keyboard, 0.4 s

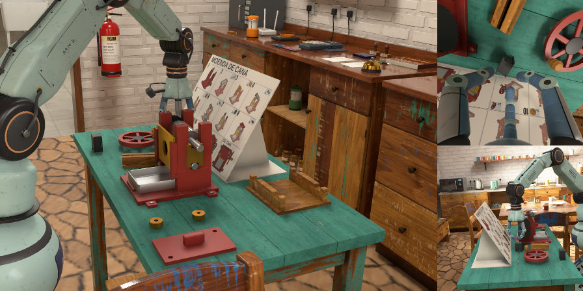R -111 448 1413, 1 100 0, -15 0 99, 38, tips 0 -39 147, 18 11 147, -18 11 147. Base. Camera 540, 1 34 94, 100 -2 0

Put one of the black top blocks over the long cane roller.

> a1 f17
